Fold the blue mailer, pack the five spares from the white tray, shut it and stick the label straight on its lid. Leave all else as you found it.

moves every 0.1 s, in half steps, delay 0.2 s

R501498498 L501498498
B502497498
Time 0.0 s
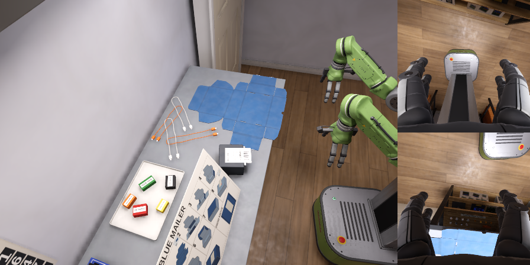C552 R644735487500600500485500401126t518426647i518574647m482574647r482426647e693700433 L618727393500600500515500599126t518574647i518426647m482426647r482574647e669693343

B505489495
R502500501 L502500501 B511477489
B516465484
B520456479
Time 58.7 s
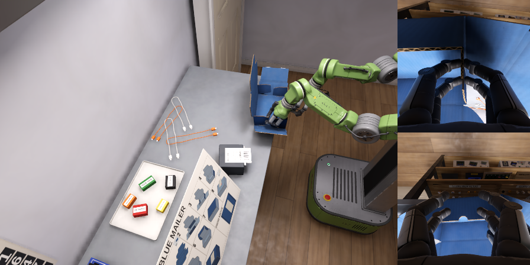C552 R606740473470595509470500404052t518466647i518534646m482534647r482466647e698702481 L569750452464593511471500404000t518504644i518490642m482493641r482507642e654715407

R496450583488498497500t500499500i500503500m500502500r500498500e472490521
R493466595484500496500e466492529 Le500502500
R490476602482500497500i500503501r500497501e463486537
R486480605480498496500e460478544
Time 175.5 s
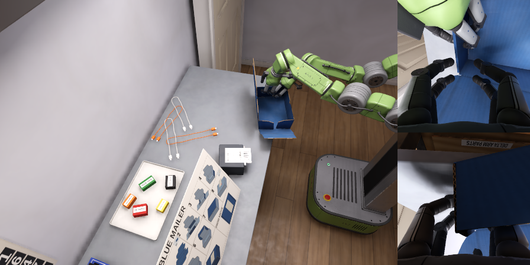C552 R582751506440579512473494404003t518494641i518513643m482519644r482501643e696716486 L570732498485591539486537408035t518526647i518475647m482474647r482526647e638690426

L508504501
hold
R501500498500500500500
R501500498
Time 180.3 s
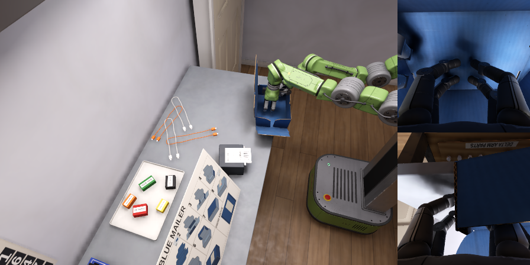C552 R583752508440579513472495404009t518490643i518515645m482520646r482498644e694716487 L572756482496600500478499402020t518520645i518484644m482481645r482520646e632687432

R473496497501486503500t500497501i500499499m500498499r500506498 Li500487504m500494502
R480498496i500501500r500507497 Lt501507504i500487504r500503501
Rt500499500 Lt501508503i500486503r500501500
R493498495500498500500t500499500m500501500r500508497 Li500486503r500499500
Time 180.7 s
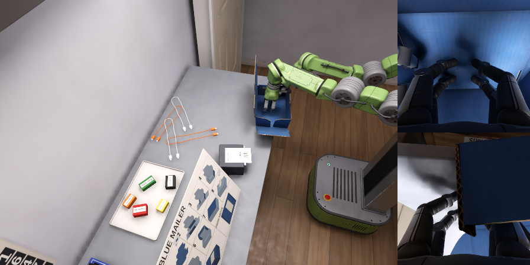C552 R578752509438578508481494402014t518486645i518516644m482518645r482494647e691716488 L572755482496600500478499402024t518521646i518481646m482477647r482524647e632687432

Lt500509503i500486503
Li500486503
Lt500509503
Lt501510503
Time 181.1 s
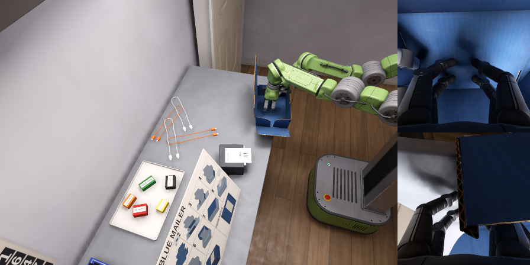C552 R578752509438578507482494402016t518485645i518518645m482519645r482493647e691716488 L572755482496600500478499402027t518521646i518478646m482476647r482523647e632687432

hold
Lt501511503i500486503m500498500
L509534493500500500500
hold
Lt500511503
L509534493t500512503i500486504
Lm500500501
Lm500501500
Li500485504
Lt500512503
Li500484504
Lm500501500
hold
Li500483504
hold
hold
Lt501511502i500482504
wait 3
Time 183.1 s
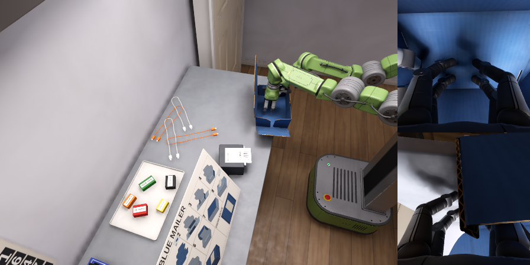C552 R578752509438578507482494402017t518485645i518518645m482519645r482493647e691715488 L572755482497600501478500402029t519523646i518478646m482477647r482523647e632687432

Li500481505
Lt500509503
Li500480505
Lt500508503
Lt499508502
Li500479504
Lt499508502
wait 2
Lt499507503i500478504
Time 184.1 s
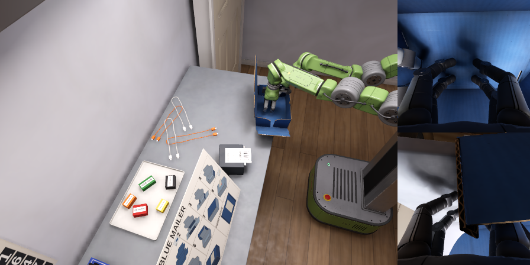C552 R578752508438578507482494402017t518485645i518518645m482519645r482493647e691715488 L572755482497600501479500402029t519523647i518477646m482477647r482523647e632687432

hold
hold
Lt499507502
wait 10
L509532495
Rt500503499i500493498m500494498r500514493 L509522495t500510501i500476503m500497500r500503500
R497498497t500509497i500486495m500487495r500521489 L509508495t500511501i500475503
R499498497t500511496i500483494m500484494r500524487 L506492496
R502496496 L504478495t500502500i500479502
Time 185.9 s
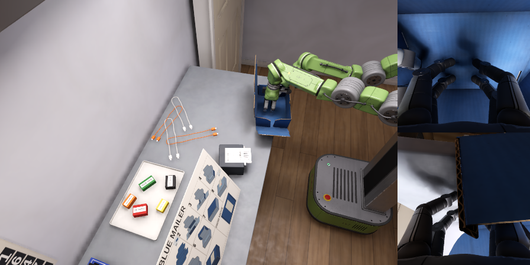C552 R578752509438578507482494402013t518487644i518516644m482517644r482494646e691716488 L572755482497600501479500402036t518526647i518475647m482476647r482524647e633687431

R503496497t500504498 L505454478500498504500t500495500i500491500e513504484
L509434458500496504500t500494499i500512498
Rm500486494 L509424443500496504500t500495499i500519498
Rr500521489 L507426436500496504500i500518498
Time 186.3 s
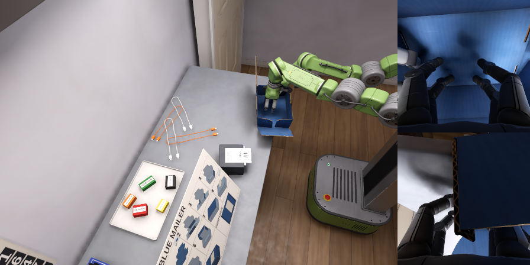C552 R577752509438578507482494402005t518492643i518513643m482515644r482496646e691715488 L573749479496600501479500402061t518530647i518453649m482474647r482526647e636688428

L501442425501496503500i500511499
L497460414501496503500i500505499
L494480402498498504500
L494494402498500504500
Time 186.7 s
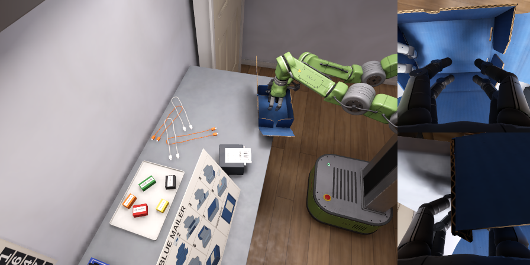C552 R578752508438578507482494402005t518491643i518512643m482516644r482496646e691715488 L573735465492600502482501402038t518527647i518472647m482474647r482526647e641687418

L496498433
Ri500489495
L502498496
hold
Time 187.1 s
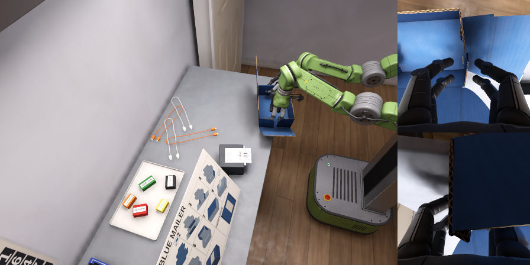C552 R578752508438578507482494402005t518491643i518512643m482516644r482496646e691715488 L572733449490599502482500402037t518527647i518474647m482474647r482526647e644689411

hold
L503500499
R503498499m500485494
L503502499
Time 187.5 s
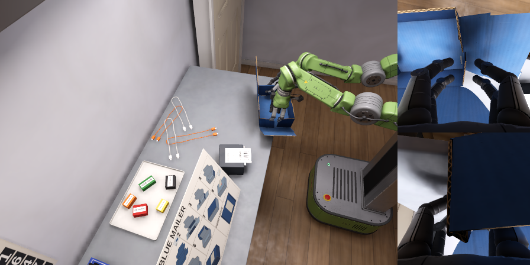C552 R578752508438578507482494402005t518491643i518512643m482516644r482496646e691715488 L572734449490600502482500402037t518527647i518474647m482474647r482526647e644689411

hold
hold
hold
L512510496499492502500t500495500i500506500m500506500r500494500
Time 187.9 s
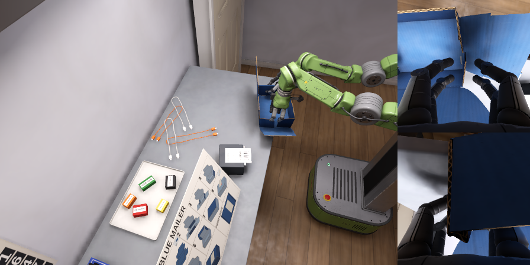C552 R578752508438578507482494402005t518491643i518512643m482516644r482496646e691715488 L572734449490600502482500402037t518527647i518474647m482474647r482526647e644689411

L522524494499488502500
L523536492500488500500t500495500
L515542495502490501500t500495500i500506500m500506500r500494500
Rr500520489 L510552498t500495500i500506500m500506500r500494500
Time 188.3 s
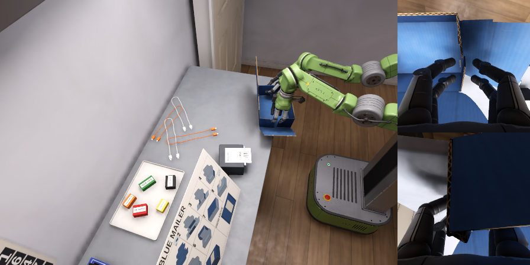C552 R578752508438578507482494402005t518491643i518512643m482516644r482496646e691715488 L575738448490599501489500401027t518522647i518479647m482479647r482521647e647692410

L504552500t500495500i500506500m500506500r500494500
L502536501t500495500i500506500m500506500r500494500
L501516503500500500500t500495500i500506500m500506500r500494500
L503506503t500495500i500506500m500506500r500494500
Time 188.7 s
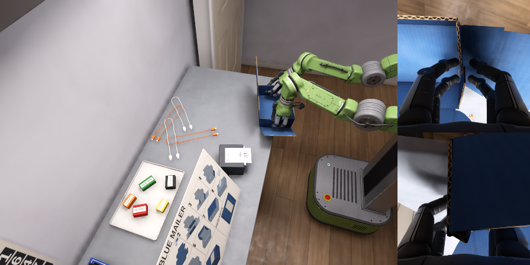C552 R578752508438578507482494402005t518491643i518512643m482516644r482496646e691715488 L576749448490599501491500400015t518516647i518485647m482485647r482515647e649697409

L503506503t500495500i500506499m500506499r500494499
L503506503t500495500i500506499m500506499r500494499
L503506503t500495500i500506500m500506500r500494500
Lt500495500m500501500r500499500
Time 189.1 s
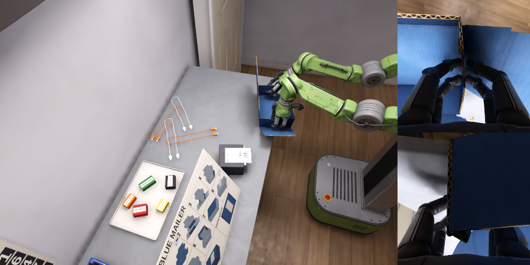C552 R578752508438578507482494402005t518491643i518512643m482516644r482496646e691715488 L576750449490599501491500400002t518510647i518492646m482491647r482509647e649697410

L502502501t500490495i500514493m500515492r500485492
L502508501500500496500t500480488i500529481m500530481r500470481
L500512500499500491500t500473481i500539469m500539470r500460470
L501514498498500488500i500537471m500538472
